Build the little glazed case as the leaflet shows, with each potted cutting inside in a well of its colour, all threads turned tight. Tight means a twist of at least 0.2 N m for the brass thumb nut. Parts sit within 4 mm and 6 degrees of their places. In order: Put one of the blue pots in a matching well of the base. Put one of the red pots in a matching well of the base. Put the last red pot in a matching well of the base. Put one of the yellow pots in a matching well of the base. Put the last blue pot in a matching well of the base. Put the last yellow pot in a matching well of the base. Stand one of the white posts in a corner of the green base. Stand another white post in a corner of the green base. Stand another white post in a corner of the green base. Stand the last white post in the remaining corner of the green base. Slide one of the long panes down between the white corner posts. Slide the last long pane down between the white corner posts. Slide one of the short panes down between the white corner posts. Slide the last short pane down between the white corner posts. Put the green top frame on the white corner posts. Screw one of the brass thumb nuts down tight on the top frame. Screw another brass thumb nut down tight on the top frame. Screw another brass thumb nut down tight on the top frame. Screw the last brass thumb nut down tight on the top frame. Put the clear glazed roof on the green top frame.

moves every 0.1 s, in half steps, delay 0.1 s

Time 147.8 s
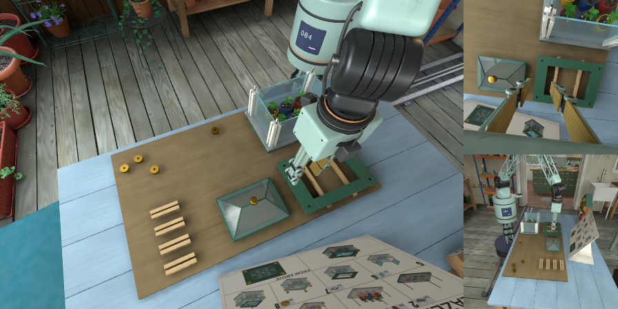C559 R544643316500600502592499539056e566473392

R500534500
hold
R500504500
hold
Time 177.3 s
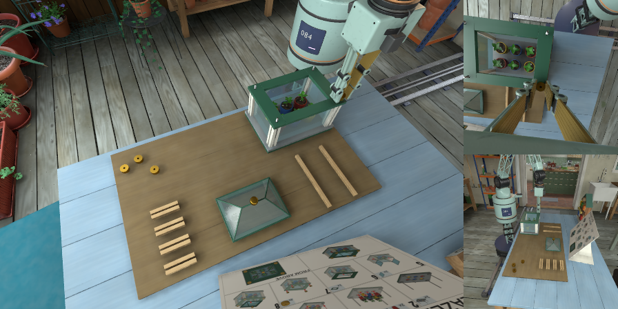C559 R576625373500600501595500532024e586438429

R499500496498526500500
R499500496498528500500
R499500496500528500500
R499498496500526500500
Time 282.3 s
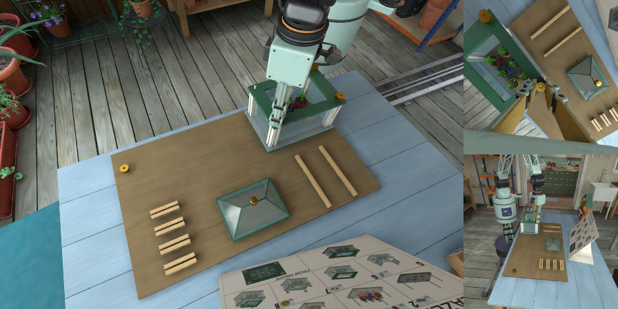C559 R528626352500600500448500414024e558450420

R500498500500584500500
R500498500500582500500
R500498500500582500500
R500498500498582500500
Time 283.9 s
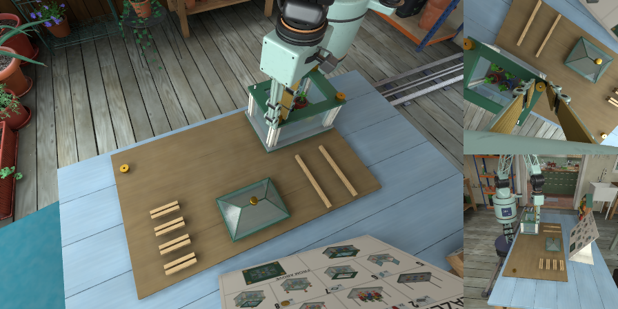C559 R528626352500600500442500418034e558450420

R500500500500418500500
R500500500500418500500
R500500500500418500500
R500500500500416500500
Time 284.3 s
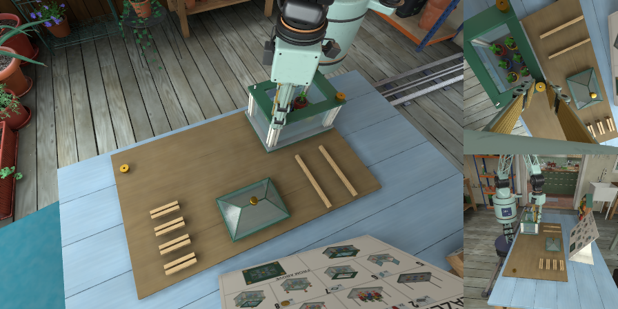C559 R528626352500600500500500400034e558450420

R500500500500416500500
R500500500500418500500
R500500500500418500500
R500500500500418500500
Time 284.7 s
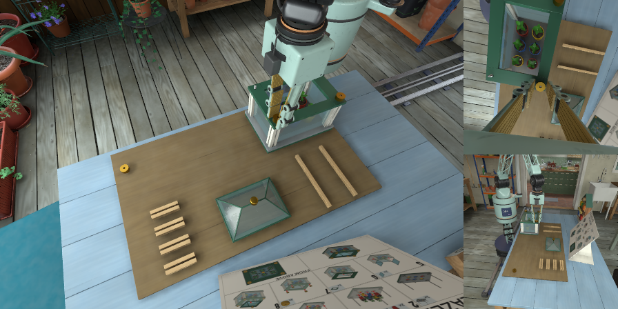C559 R528626352500600500557500418034e558450420

R500500500500416500500
R500500500500416502500
R500500500500416502500
R500500500502418500500
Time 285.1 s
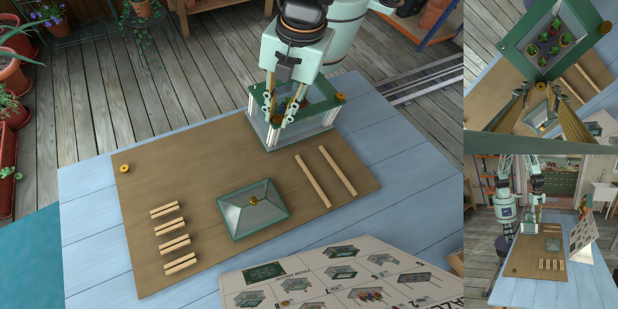C559 R528626352500600500594500466034e558450420

R500500500502418500500
R500500500500418500500
R500500500500416500500
R500500500500416500500
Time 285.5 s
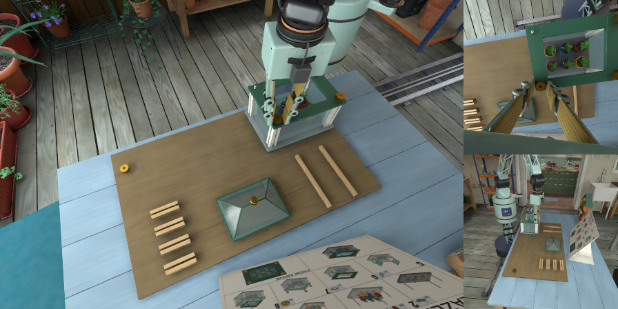C559 R528626352500600500596500527034e558450420

R500500500500416500500
R500498502500418500500
R500500500500418500500
R500500500500418500500
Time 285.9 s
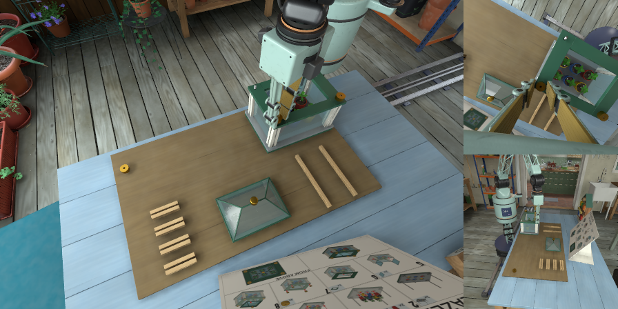C559 R528626352500600500564500577034e558450420

R500500500500416500500
R500500500500416500500
R500500500500418500500
R500500500500418500500
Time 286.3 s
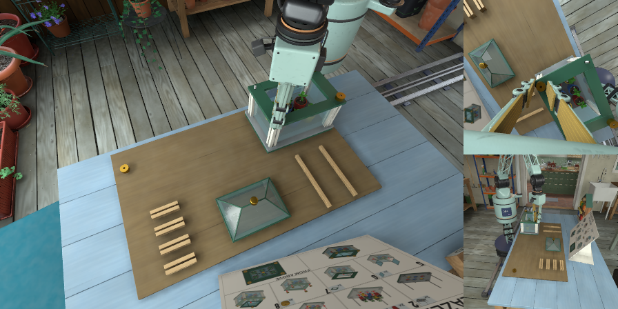C559 R528626352500600500507500600034e558450420

R500500500500418500500
R500500500500416500500
R500500500500416500500
R500500500500418500500
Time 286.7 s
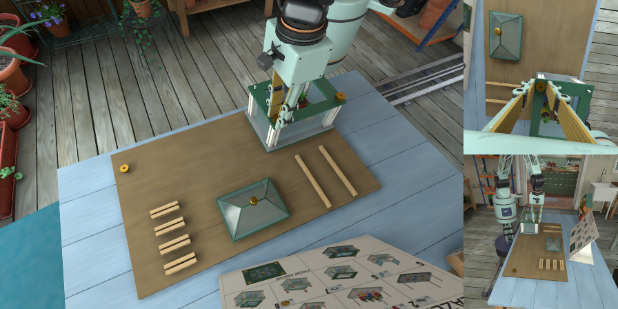C559 R528626352500600500448500586034e558450420

R500500500500432500500
R500500500500464500500
hold
hold
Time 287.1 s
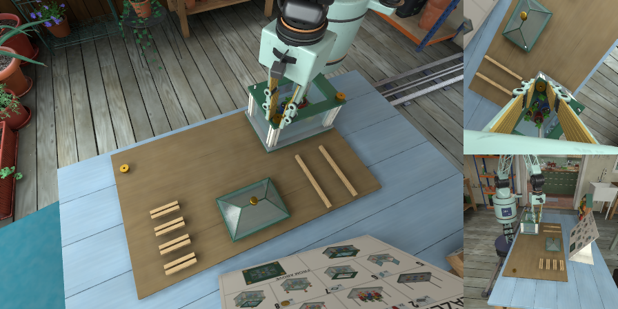C559 R528626352500600500424500566034e558450420

R500500500500536500486
R500500500500568500500
R500500500500584500500
R500500500500584500500
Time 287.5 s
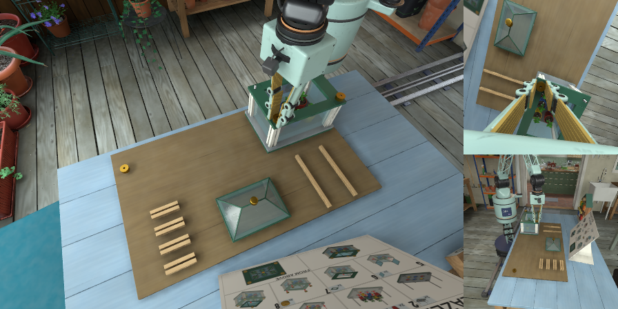C559 R528626352500600500456500590024e558450420

R500500500500584500500
R500500500500582500495
R500500500500582500500
R500500500500584500500
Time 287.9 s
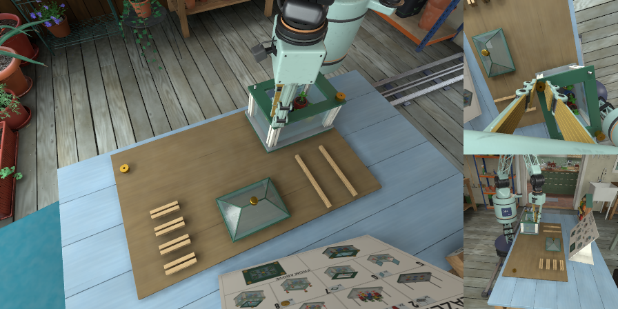C559 R528626352500600500515500599024e558450420

R500500500500584500500
R500500500500584500500
R500500498500582500500
R500500498500582500500
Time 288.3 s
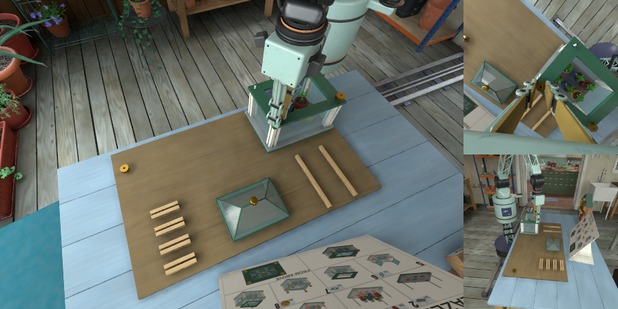C559 R528626352500600500570500572024e558450420

R500500500500584500500
R500500500500584500500
R500500500500584500500
R500500498500582500500
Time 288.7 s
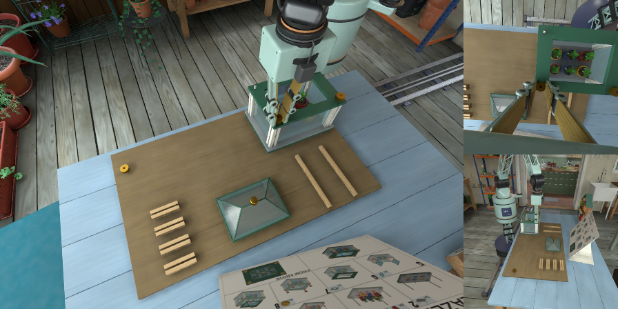C559 R528626352500600500598500518024e558450420

R500500498500582500500
R500500498500582500500
R500500500500584500500
R500500500500584500500
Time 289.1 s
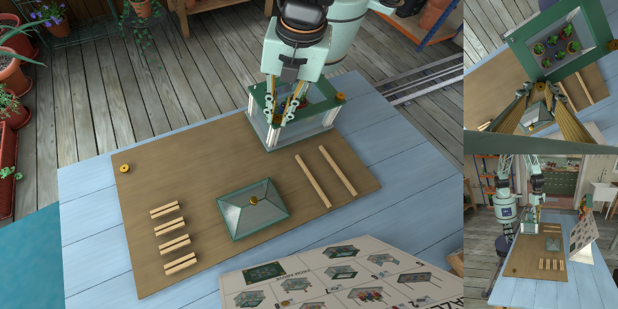C559 R528626352500600500591500458024e558450420

R500500500500582500500
R500500498500582500500
R500500498500582500500
R500500500500584502500
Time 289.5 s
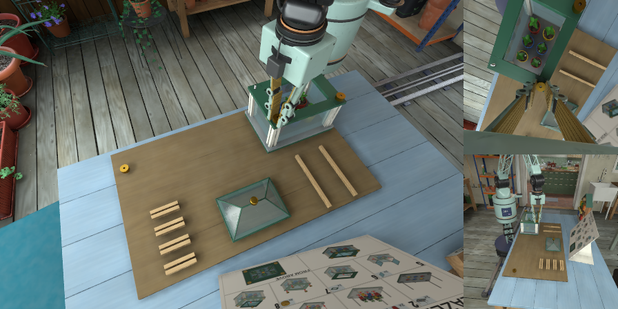C559 R528626352500600500551500414024e558450420

R500500500500584502500
R500500500500584500500
R500500500500582498500
R500500500498582500500
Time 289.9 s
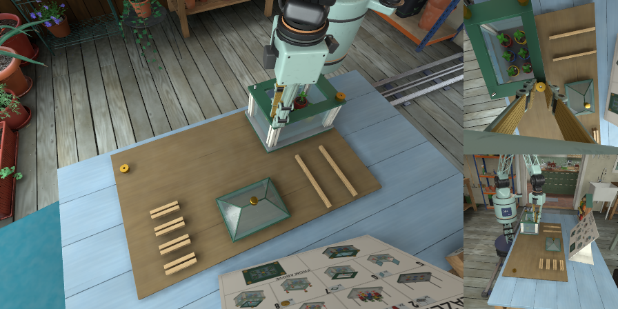C559 R528626352500600500492500400024e558450420

R500498500500584500500
R500498500500584500500
R500498500500582500500
R500498500500582500500
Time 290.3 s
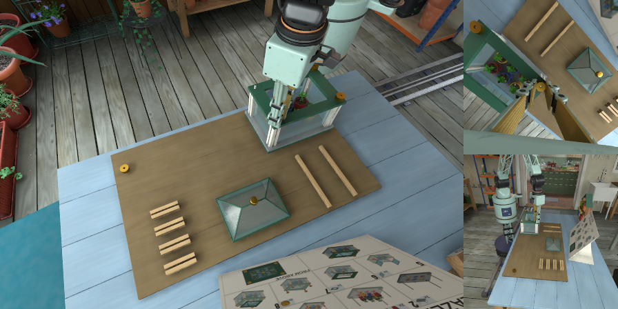C559 R528626352500600500436500423024e558450420

R500498500500584500500
R500498500500584500500
R500498500500584500500
R500498500500584500500
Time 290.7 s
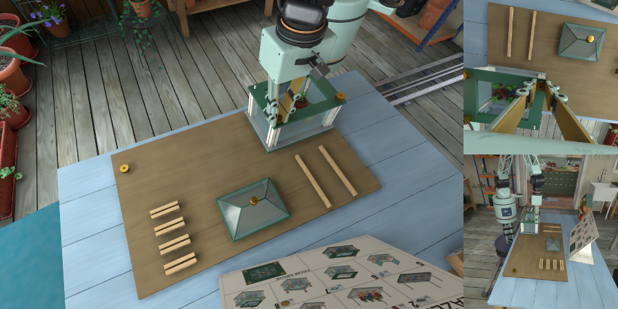C559 R528626352500600500403500475024e558450420

R500498500500582500500
R500498500500562500510
R500498500500502500500
R500498500500444500500
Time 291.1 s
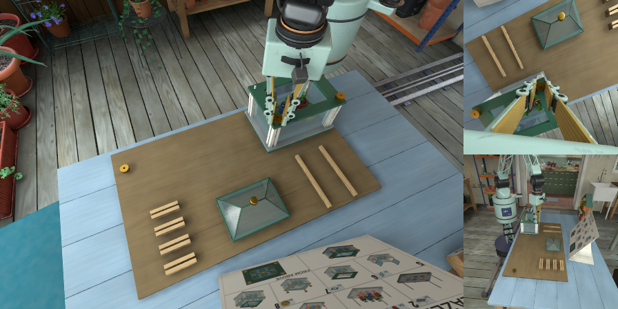C559 R528626352500600500401500511028e558450420

R500498500500418500500
R500500500500416500500
R500502500500416500500
R500500500500416500500
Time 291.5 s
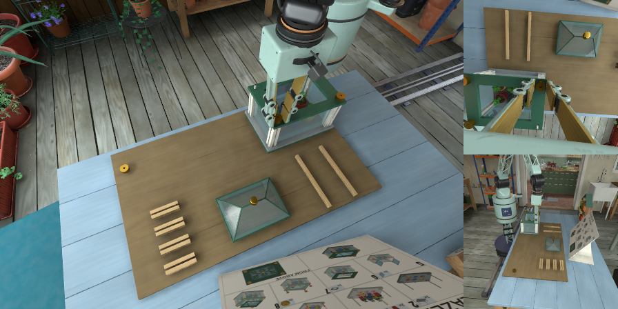C559 R528626352500600500412500453034e558450420

R500500500500416500500
R500500500500418500500
R500500500500416500500
R500500500500416500500
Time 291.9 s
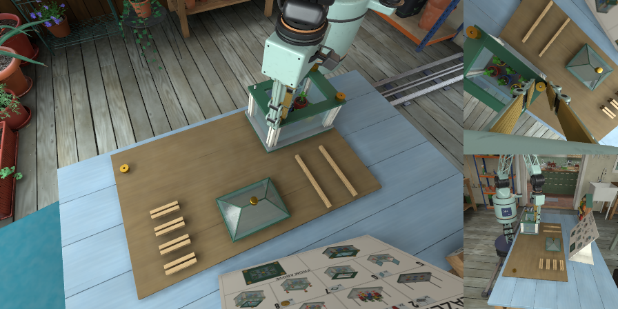C559 R528626352500600500455500410034e558450420

R500500500500416500500
R500500500500418500500
R500500500500418500500
R500500500500418500500
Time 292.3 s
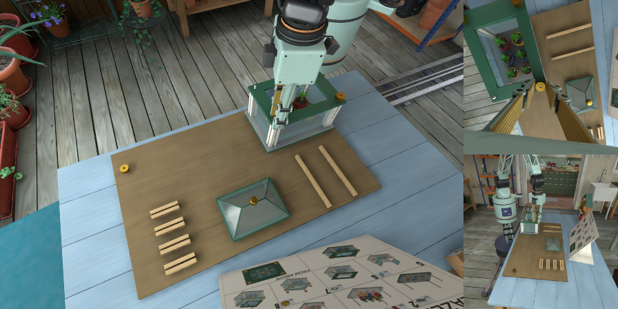C559 R528626352500600500515500401034e558450420

R500500500500416500500
R500500500500416500500
R500500500500418500500
R500500500500418500500
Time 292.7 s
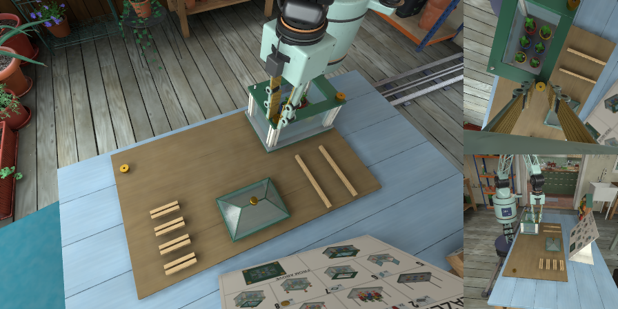C559 R528626352500600500569500428034e558450420

R500500500500416500500
R500500500500418500500
R500500500500418500500
R500500500500418500500
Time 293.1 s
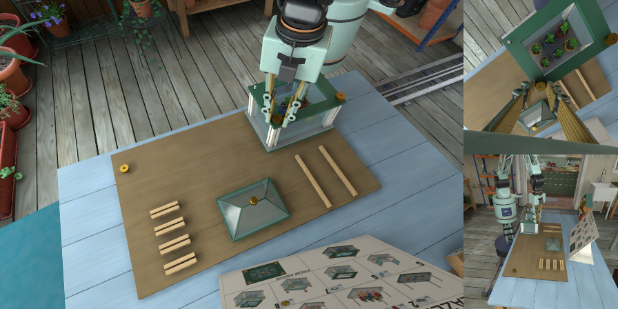C559 R528626352500600500598500481034e558450420

R500500500500416502500
R500500500500416502500
R500500500502418500500
R500500500502418500500
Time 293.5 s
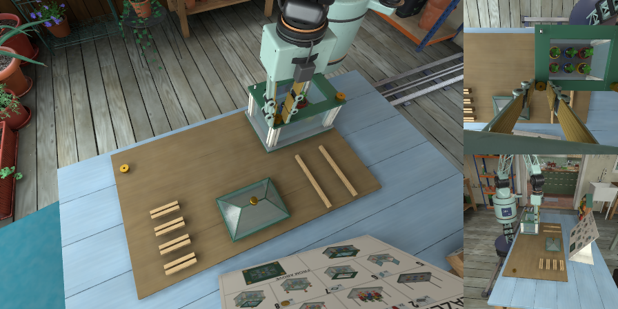C559 R528626352500600500591500541034e558450420

R500500500500416500500
R500500500500416500500
R500500500500418500500
R500502500500418500500
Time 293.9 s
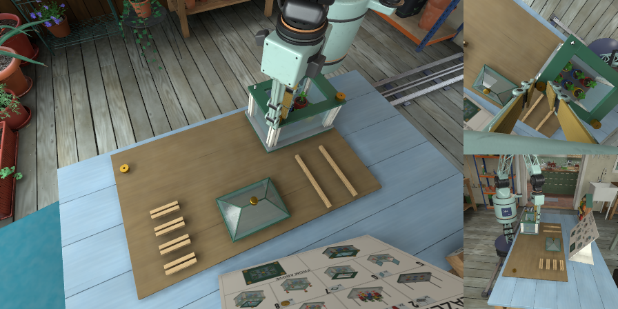C559 R528626352500600500551500586034e558450420

R500500502500416500500
R500500500500416500500
R500500500500418500500
R500500500500418500500
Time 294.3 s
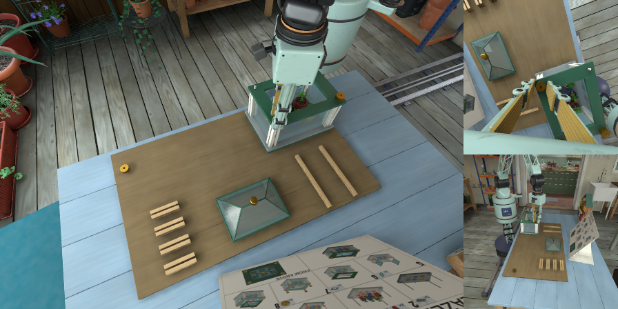C559 R528626352500600500492500600034e558450420

R500500500500416500500
R500500500500416500500
R500500500500418500500
R500500500500434500500
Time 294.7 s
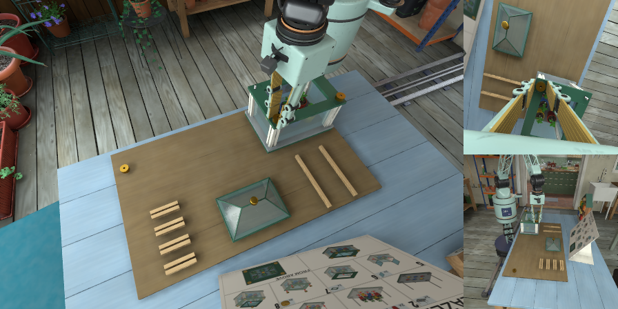C559 R528626352500600500436500577034e558450420

R500500500500464500500
hold
hold
R500500500500536500486
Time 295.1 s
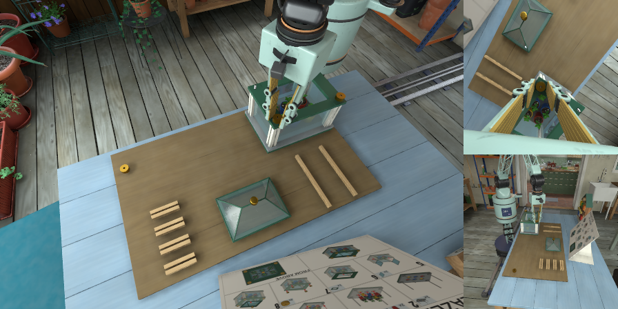C559 R528626352500600500424500566034e558450420

R500500500500570500500
R500500500500584500500
R500500500500582500500
R500500500500582500500
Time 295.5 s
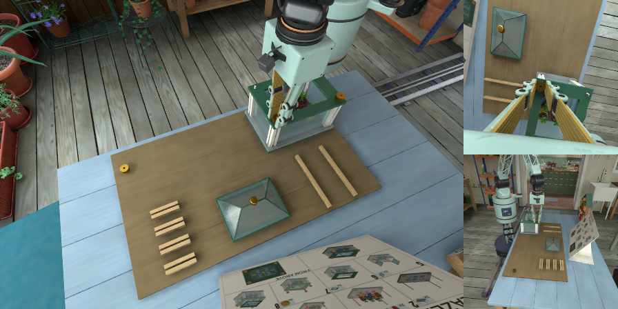C559 R528626352500600500470500595025e558450420

R500500500500584500500
R500500500500584500495
R500500500500582500500
R500500500500582500500
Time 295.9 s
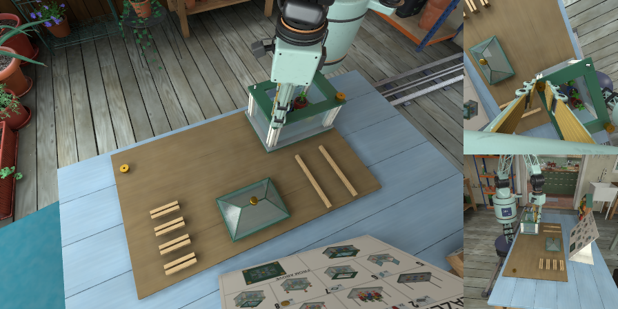C559 R528626352500600500531500595025e558450420

R500500500500584500500
R500500498500584500500
R500500498500584500500
R500500498500582500500
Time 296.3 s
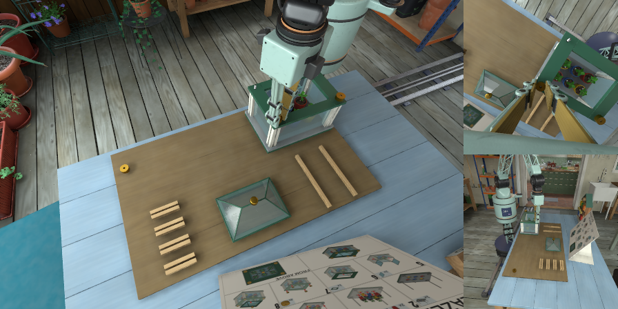C559 R528626352500600500580500560025e558450420

R500500500498582500500
R500500500498582500500
R500500498500584500500
R500498498502584500500
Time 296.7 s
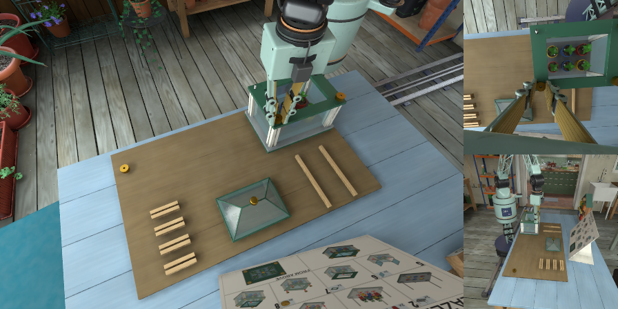C559 R528626352500600500600500504025e558450420

R500498498500584500500
R500498500498584500500
R500498500498582500500
R500498498500582500500
